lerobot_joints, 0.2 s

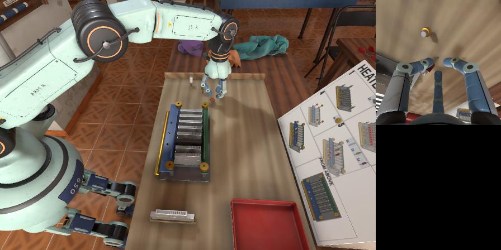R joints -31 51 48 -6 74 33, 551 336 65, -1 -2 -100, 100 0 -1, 25, tips 0 -21 147, 17 10 146, -18 10 146. Torso joints 217. Base. Camera 488 -250 566, -6 63 -77, 100 5 -3
{"j1.pos": -31.2, "j2.pos": 50.6, "j3.pos": 48.4, "j4.pos": -6.3, "j5.pos": 73.7, "j6.pos": 32.9, "grip.pos": 18, "thumb_x.pos": 0.0, "thumb_y.pos": -20.7, "thumb_z.pos": 147.0, "index_x.pos": 17.5, "index_y.pos": 10.2, "index_z.pos": 146.4, "middle_x.pos": -17.7, "middle_y.pos": 10.0, "middle_z.pos": 146.4, "t1.pos": 217.5, "forward.pos": 0.0, "left.pos": 0.0, "turn_left.pos": 0.0}

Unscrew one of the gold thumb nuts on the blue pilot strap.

{"j1.pos": -31.3, "j2.pos": 50.1, "j3.pos": 47.5, "j4.pos": -6.3, "j5.pos": 75.1, "j6.pos": 32.8, "grip.pos": 20, "thumb_x.pos": 0.0, "thumb_y.pos": -22.1, "thumb_z.pos": 147.0, "index_x.pos": 19.5, "index_y.pos": 11.5, "index_z.pos": 146.5, "middle_x.pos": -19.7, "middle_y.pos": 11.3, "middle_z.pos": 146.5, "t1.pos": 217.5, "forward.pos": 0.0, "left.pos": 0.1, "turn_left.pos": 0.0}
